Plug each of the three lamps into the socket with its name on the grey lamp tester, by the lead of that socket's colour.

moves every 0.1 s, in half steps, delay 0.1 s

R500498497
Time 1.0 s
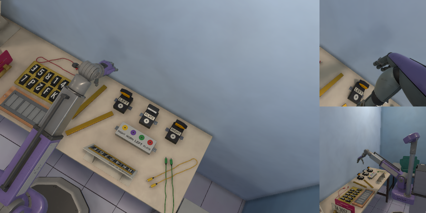C564 R475791421500600500549500587093t515490622i521603619m504605623r487605619l472601598e452751376

Rm500499500
Ri498500500m500485501r500493502l500498501
Ri496500500m500461494r500464501l501481507
Ri495500500m501442477r501442485l504457503
Rm502448466r503439464l509439482
Rm502470470r504461461l509451468
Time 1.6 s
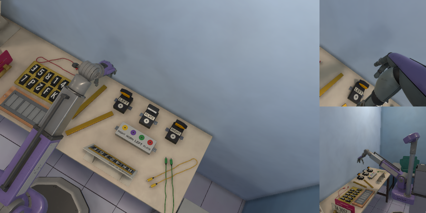C564 R475791421500600500549500587075t515490622i517603619m505556612r487559615l474571605e452751376

Ri499500500m501489483r503483472
Rm501497493r501495487l503492484
Rl502498494
R500494497
R500486497r500500498e500488500
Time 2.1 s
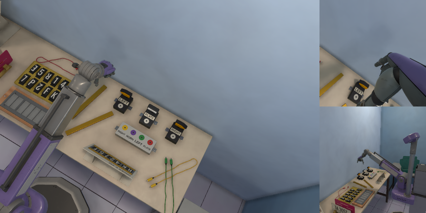C564 R475790421500600500549500587065t515490622i516603619m506537587r491531579l481532572e452751376

R500474497l501500499e500474500
R499460498e500462500
R499450498e500452500
R500438497e501442502
R502436499e503438500
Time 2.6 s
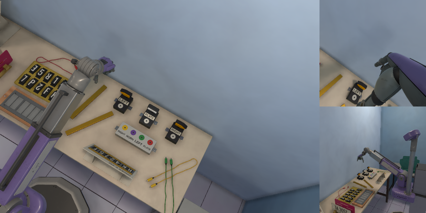C564 R474780421500600500549500587065t515490622i516603619m506537587r491532578l481532571e452741376

R502444499e501446502
R500450497e500452500
R500456497e502456499
R500452497e500454500
R500450497e500452500
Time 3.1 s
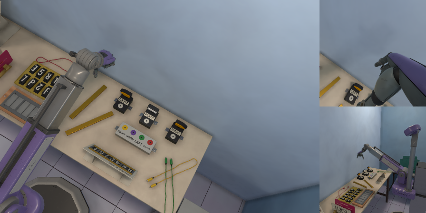C564 R475769421500600500549500587065t515490622i516603619m506537587r491532578l481532571e452731376

R500452497e500454500
R499454498e500456500
R499456498e500458500
R500458497e500460500
R500460497e500462500
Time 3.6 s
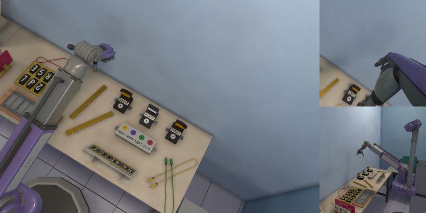C564 R475758421500600500549500587065t515490622i516603619m506537587r491532578l481532571e452720376

R500462497e500464500
R500464497e500466500
R500466497e502466499
R500474497e502474499
hold
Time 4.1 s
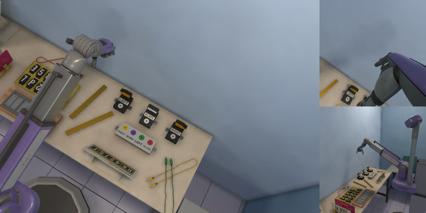C564 R475749421500600500549500587065t515490622i516603619m506537587r491532578l481532571e452711376

hold
hold
hold
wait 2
R507504492501502502500t500504500i500497501
R515512484501504502500t500507500i500494502
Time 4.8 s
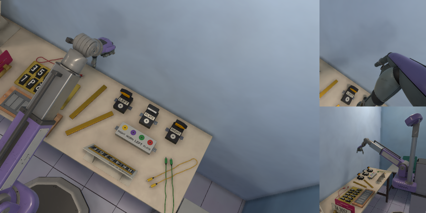C564 R475749421500600500549500587065t515490622i516603619m506537587r491532578l481532571e452709376

R528526471504508505500t500510500i500491503
R540538460503512508500t500511500i499490503
R553554447504516509500t500511500i499490502
R564564439506518511500t500511500i500490502
R569570433507520510500t500510500i500489501
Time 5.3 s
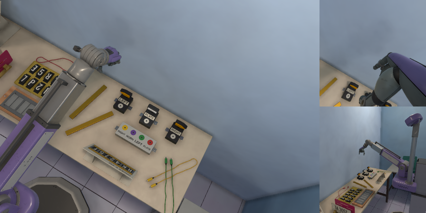C564 R484758413495600503557501582043t515505622i515590622m506536587r491532578l481532571e461720366

R571574431507520510500t500508500i500489501
R571574429507520510500t500506500i500488500
R571574429508522511500t500504500i500489500
R571574429508522511500t500504500i500493500
R571574431509522508500t500506500i500494500
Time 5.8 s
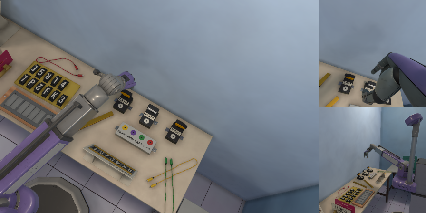C564 R501777396486598512570501571024t515516622i515572623m507536587r491532578l481532571e474736350

R573574430509520508500t500508500i500494500
R570574430509520508500t500508500
R570572430509522508500t500509500
R570574430510522507500t500505500
R570574430510522507500t500501500i500499500
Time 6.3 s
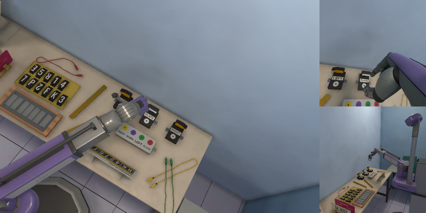C564 R516793382482596521580502560011t515525622i515566623m507536587r491532578l481532571e484750338

R568574431510520507500t501505498i501494499m500499499r500499498l501500499
R570574430510522507500t500502500i499500500m499500500r500500499l501500500
R570576430509522506500i500501500
R568574431511522504500m500500501
R568574431511522504500
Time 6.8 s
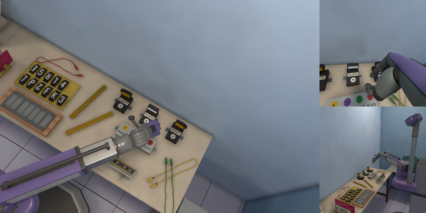C564 R533812365480592534589503545005t515530622i515564622m506536587r491531578l482532571e497767322

R568574431512522506500
R567574432511520504500
R567574432512520503500
R565574431512522503500
R567576429512522503500
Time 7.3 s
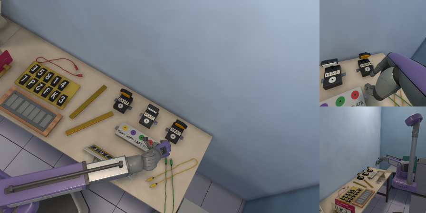C564 R552832347484586548596503527006t515529622i516565623m506536587r491531578l482532571e511789305

R568574431512522503500
R567574432512522503500
R563572435511522502500
R555562443508518501500
R545550453508516501500
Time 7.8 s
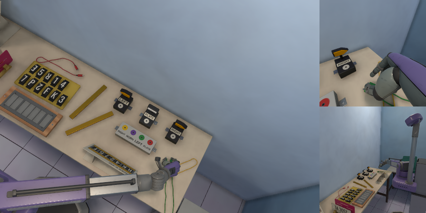C564 R567849332490580558599504511006t515529622i516565623m506536587r491531578l482532571e520804293

R532536466506512501500
R519522478504508499500
R507510490
hold
R500498500
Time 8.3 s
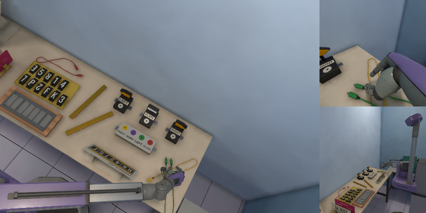C564 R575858325495577563600504503006t515529622i516565623m506536587r491531578l482532571e525813287

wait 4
R497496500
hold
hold
hold
R498514511
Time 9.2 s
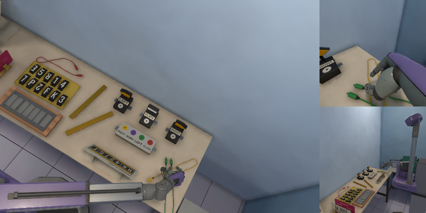C564 R575857325495577563600504503006t515529622i516565623m506536587r491531578l482532571e525812287

R498530524
R499546536500498500500
R500552540
R499550536
R496542525
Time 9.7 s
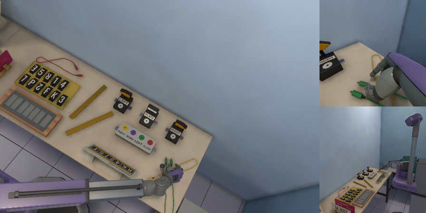C564 R575867331494577563600504504006t515529622i516565623m506536587r491531578l482532571e526819292

R497530512
R498520507
R500510503
hold
Rt500501499i500503500
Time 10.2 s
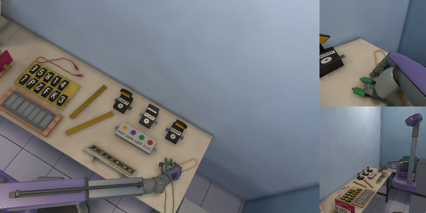C564 R575873334494577563600504504006t516530622i516565623m506536587r491531578l482532571e527826295

Rt500506498i500498500m500500498r500499499l501500499
Rt500511496i501492498m500498496r500499496l501499497
Rt501516495i502487497m500498496l502499496
Rt500511497i501490498m500498496r500499496l502499496
Rt500502500i499500500m500498496r500499496l502500496
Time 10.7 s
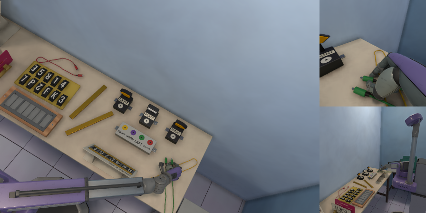C564 R575873334495577563600504504000t516537620i516561622m506534583r492530574l482531567e526826295

Rt500501500i499501500m500498496r500499496l502500496
Ri500499500m500499496r500499496l501500496
Rt501503499m500499496r500499496l501500497
Rt501505498i501497499m501499496r500499496l501500497
Rt501506498i501496499m501499496r500499496l501500497
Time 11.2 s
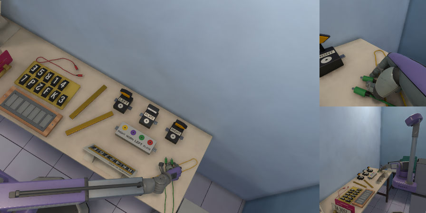C564 R575873334494577563600504504000t516536621i516562622m506532578r492529570l483530561e526826295

Rt501510496i501491497m500500496r500499496
Rt501508497i501493498r500500496l500500498
Rt500503499i500497499m500500497
Rm500500497l500501499
Rr500501497
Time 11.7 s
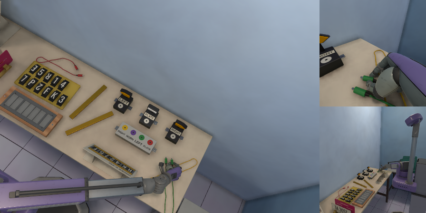C564 R575873334494577563600504504000t516537620i516562622m507532573r492528565l483530558e527826295

hold
hold
R500494500
R500484500
R497462500t501504499
R497440500
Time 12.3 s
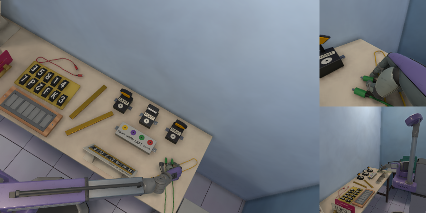C564 R575871334494577563600504504000t516537620i516562622m507532571r492529564l483531557e527825295

R497416500
R500408500
R500420500500498500500
R500442500t501506498i501494499m500500499
R498468501t501508497i501492499
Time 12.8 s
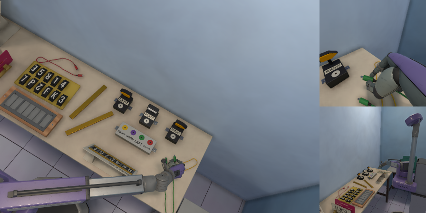C564 R575852334494578563600504504000t516537621i516562622m507532571r492529564l483531557e526808295

Rt500504499i500496500
hold
Rt500508498i501492498
hold
R499494496
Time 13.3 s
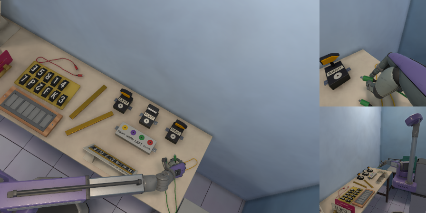C564 R575850334494578563600504504000t515538621i516562622m507532570r492529564l483531557e526806295

R498486491t501508498
R497472482503500500500
R494456472504500499500
R493436460507500500500
R491420449509502498500
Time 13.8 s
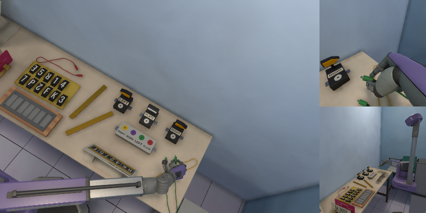C564 R574842329494576565600504504000t515538622i516562622m507532570r492529564l483531557e525800290

R491408442510500500500
R490400437512500499500
R490396437513500500500t502510496i501491498
R489396436514500499500t502512495i502489497
R490396440513500500500t502514494i502486497
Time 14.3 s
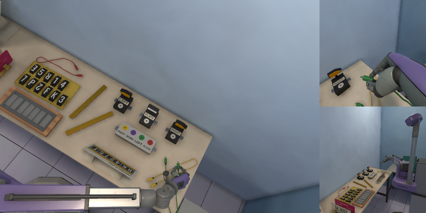C564 R572821316495570571600503504000t515538621i516562622m507532570r492529564l483531557e522787278

R490394447513500500500t502515493i502484495
R491392462513500500500t503517493i503482495
R492392479514500499500t503518492i503481494
R492390499514500499500
R494388515514500499500i503482495
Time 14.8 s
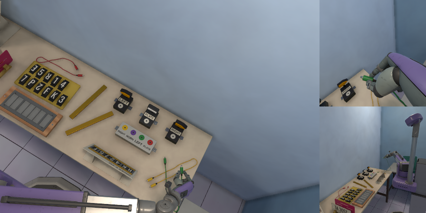C564 R570795306495562578600503504000t516539621i516561622m507532570r492529564l483531557e520768266

R493386528514500499500
R495386536513500498500
R495384539513500498500
R495384539514500499500
R493384538514500499500
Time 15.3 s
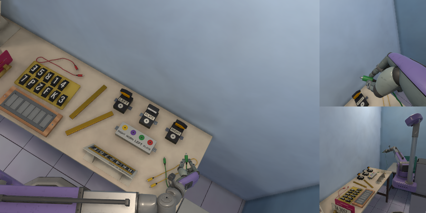C564 R569764315496552585600501504000t516539621i517560622m507532570r492529564l483531557e518745270

R493384538514500499500
R495384539513500500500
R495384539512500499500
R496384538509500498500
R498384534507500500500
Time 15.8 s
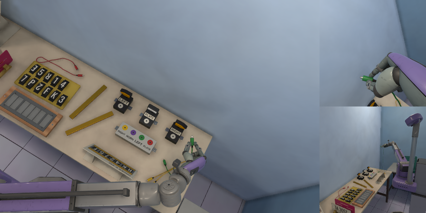C564 R568739323497545589600500504000t516538621i517560622m507532570r492529564l483531557e518729275

R501384532
R505388526
R506398521502500499500t503519491i501484495
R508412517
R506434511
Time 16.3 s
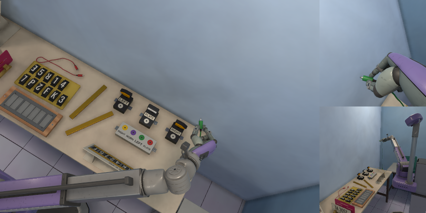C564 R569712330497543590600500504000t516538621i516560622m507532570r492529564l483531557e520706281

R503454508
R501474504
hold
hold
hold
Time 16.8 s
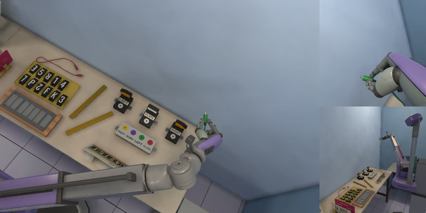C564 R570704331497543590600500504000t516538621i516560622m507532570r492529564l483531557e522697282

hold
hold
hold
hold
hold
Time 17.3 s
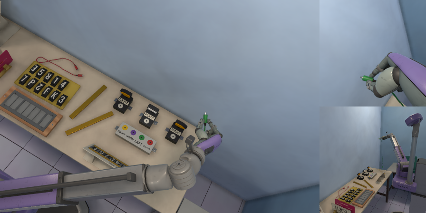C564 R570704331497542590600500504000t516538621i516560622m507532570r492529564l483531557e522698282

R500498510
R500498523500498500500
R501502542497498500500
R502508556494496499500t503517492i502488497
R503528560494496499500t502511495i501493498l501500500
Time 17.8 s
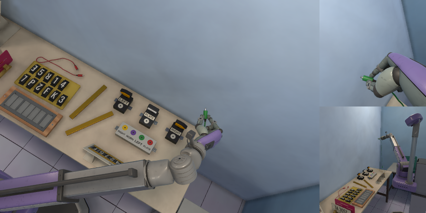C564 R571704337496543590600500505000t516538621i516560622m507532570r492529564l483531557e523697285

R501550552494496499500t502509497i501495499
R499578536492494499500t501509497
R494592522489492498500
R483594520484490499500
R470582527480486497500t501511495i501492498
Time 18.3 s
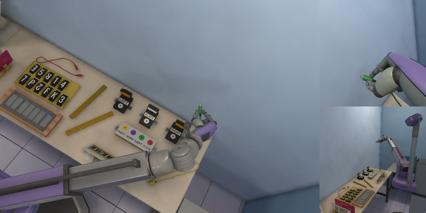C564 R570723347491551586599500511000t516538621i516561622m507532570r492529564l483531556e525710296

R459568541474482495500t501513494i501489497
R449556551468478494500t502514494i502487497
R441548557467476492500t502515494i502484496
R439544559466476491500t502516493i503482495
R437544560467476490500t503518492i503482495
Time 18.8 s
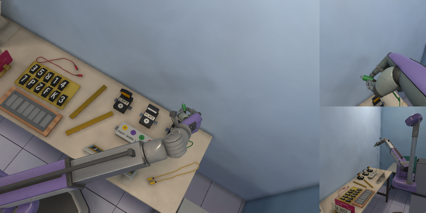C564 R558739359480571568596500528000t516539621i516561622m507532570r492529564l483531556e519715308

R437544563466474488500
R437544563468474487500t502516493i502486496
R437544563469474486500t502514494i501488497
R436546561469476486500t501512495i500491498
R436546561470476483500t501511496i500492498
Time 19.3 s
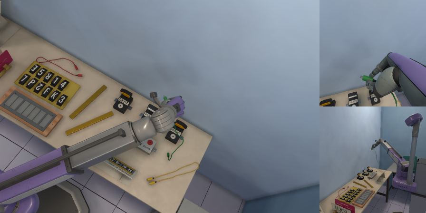C564 R543751373478588541588500548000t516539621i516561622m507532570r492529564l483531556e510717327

R436546561471474482500t501509496i501493498
R436550558472474479500t501508497i501494499
R439556556472474479500
R443560551473476478500
R448568547473476478500
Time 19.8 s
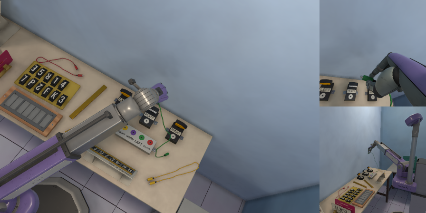C564 R530763385486598517577500564000t516538621i516561622m507532570r492529564l483531556e499722342

R450572543475476476500
R453578541476476475500
R453578541478474474500
R455580539480474473500t500509497
R452580539481474472500t500510496i501493498
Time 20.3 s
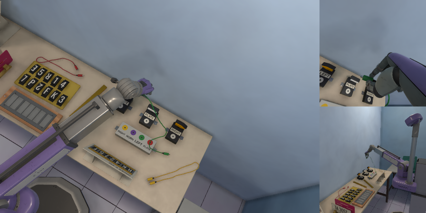C564 R518784396509599493560500580000t516538621i516561622m507532570r492529564l483531556e482739359

R452580536481476472500t500509497
R452580536483476470500t501508497
R453580538486476471500t501509496i501490498
R452580536486476471500i501491498
R452582536486474468500t501510496i501489498
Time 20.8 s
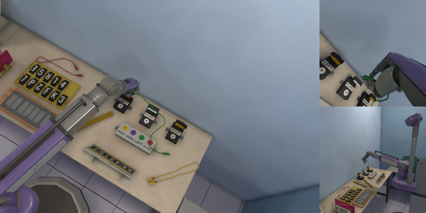C564 R508804406535592483542500591000t516540621i516562622m507532570r492529564l483531556e465759368

R454582535488474467500t501508497i502490498
R452584533490476467500
R454584532492476469500i501492498
R459584529493476468500t501508497i501493498
R464588525493476468500
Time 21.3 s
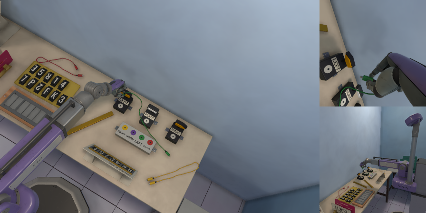C564 R499822414560579485525500597000t516539621i516561622m507532570r492529564l483531556e452776372

R474594515494476469500t501510496i501491498
R482598509496480475500t501508497i501493499
R491594502498484481500t501510496i501491498
R494584499500490487500t501512495i501489497
R498564497t501510496i501491498
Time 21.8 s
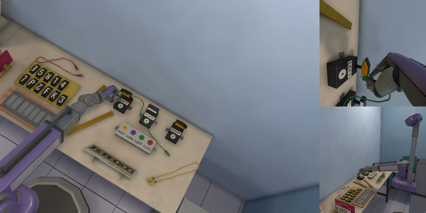C564 R494845417577563493508500600000t516539621i516561622m507532570r492529564l483531556e443801372

R500544497t501508497i501493498
R500522497
hold
hold
hold
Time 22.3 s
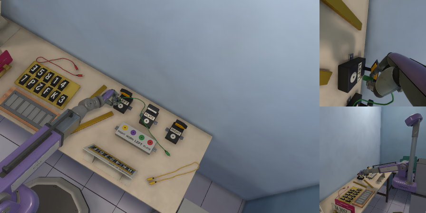C564 R494853417579562494507500600000t516539621i516562622m507532570r492529564l483531556e443811372

hold
hold
R503498498
hold
R502498496
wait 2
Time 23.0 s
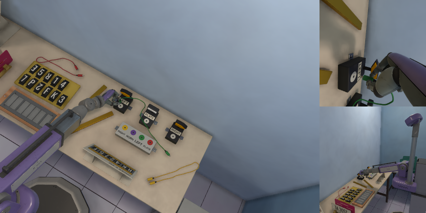C564 R494853417578562494507500600000t516539621i516562622m507532570r492529564l483531556e443811371

hold
R503506498
R506516495500500497500
R508522494
R506522495
R505518496
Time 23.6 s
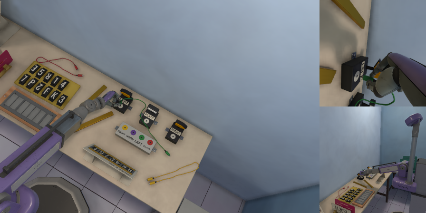C564 R496856416579561494507500600000t516539621i516562622m507532570r492529564l483531556e444813371

R503514498
R500508497
R499504498
R498504497503500500500
R496504495
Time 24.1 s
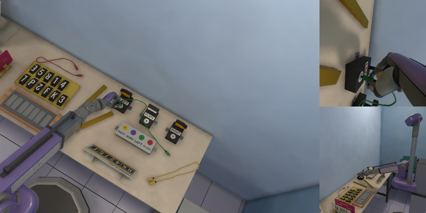C564 R496859416579561495507499600000t515539621i516562622m507532570r492529564l483531556e444816371

R499502496503500500500t501508497i501491498
R500500497t502510496i502489498
Rt502512495i502487497
Rt502514494i502485496
Rt503516493i503483495
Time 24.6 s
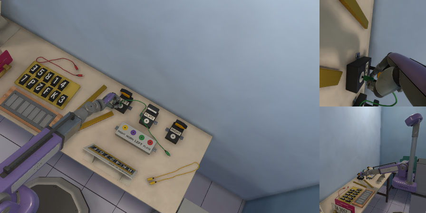C564 R495859416579561496507498600000t515540621i516562622m507532570r492529564l483531556e444817370

R500502497t503517492i503481494
R500504497504500499500
R501508494507500500500t503517492
R502510493507500500500i503482495
R502512493506500501500
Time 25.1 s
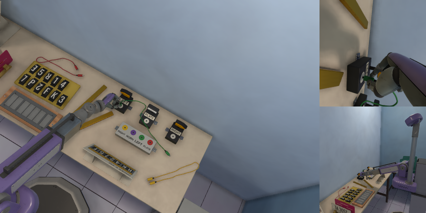C564 R495860416579561498507495600000t515540620i516562622m507532570r492529564l483531556e444818370

R502514496
R502516496
R504514495500500500500
R506510495t503510496i502487496
Rt502504498i500497499m500500502r499500500l501500502
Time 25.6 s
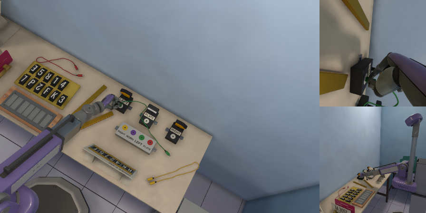C564 R494862416580561499506493600000t515544619i517557621m507532570r492529564l483531556e443820368

R509506496500502500500t502501500i500499500m500501505r499500502l501500505
Rm500501506r499500504l500500506
Rt501500500m500501506r500501504l500500506
Ri500497499m500501505r500501503
Rl501500503
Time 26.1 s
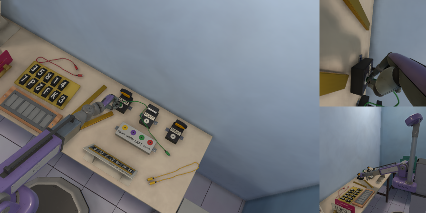C564 R494863416580561499507492599000t517544619i516559622m507533576r492530569l483531562e443821368

hold
R506504495497502500500t499500500m500500502l501500502
R505506496496502501500m500500502r499500500
R504506499
R504504499497500500500
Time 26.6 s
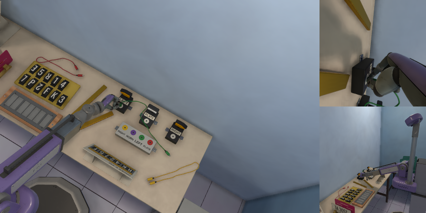C564 R494863416579561498507494600000t517544619i516559622m507534578r492530571l483531564e443821369

R503504498497500500500
R505502496
hold
R505500496
hold
Ri500498500m500500501
R502498499i500499500m500500499r501500500l501500500
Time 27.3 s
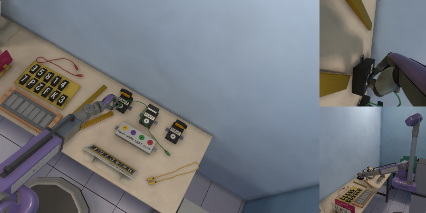C564 R494864416579561498507495600000t517543619i516559621m507534578r491530572l483531564e443821369

Rt500499500i500501500m500500501r501500500l501500500
R502498499m500500501r499500500l499500500
R504494499t500498500i500502500m500500501r499500500l499500500
R510488500497500500500t500498500i500502500
R515484504493500500500t500496500i500505500
